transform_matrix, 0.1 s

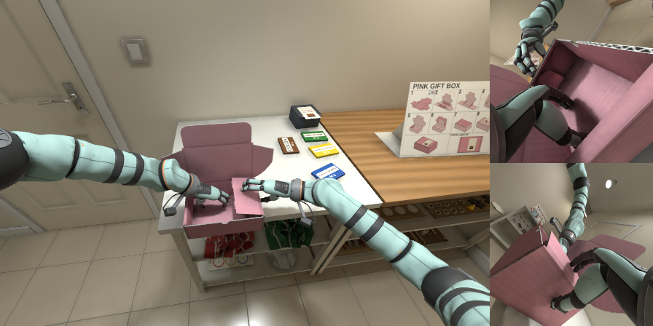R 492 -98 931, 38 57 -73, 16 74 65, 62, tips 13 3 104, 18 79 105, 4 76 105. L 509 30 875, 18 -2 -98, -1 100 -2, 57, tips 10 -7 104, 17 -76 105, 3 -76 105. Base. Head -8 38. Camera 121 -13 1411, 73 -11 -68, -14 -99 1
right matrix: -0.911 0.161 0.381 0.492 0.367 0.739 0.565 -0.098 -0.190 0.655 -0.732 0.931; gripper: 0.062; thumb: 0.013 0.003 0.104; index: 0.018 0.079 0.105; middle: 0.004 0.076 0.105
left matrix: -0.984 -0.008 0.177 0.509 -0.011 1.000 -0.015 0.030 -0.177 -0.017 -0.984 0.875; gripper: 0.057; thumb: 0.010 -0.007 0.104; index: 0.017 -0.076 0.105; middle: 0.003 -0.076 0.105
base: 0.000 0.000 0.000
head: -0.140 0.657

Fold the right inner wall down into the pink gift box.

right matrix: -0.894 0.218 0.391 0.493 0.386 0.818 0.426 -0.095 -0.227 0.532 -0.816 0.926; gripper: 0.061; thumb: 0.013 0.004 0.104; index: 0.018 0.077 0.105
left matrix: -0.985 -0.009 0.173 0.509 -0.009 1.000 0.001 0.032 -0.173 -0.001 -0.985 0.864; gripper: 0.062; thumb: 0.012 -0.002 0.104; index: 0.018 -0.077 0.106
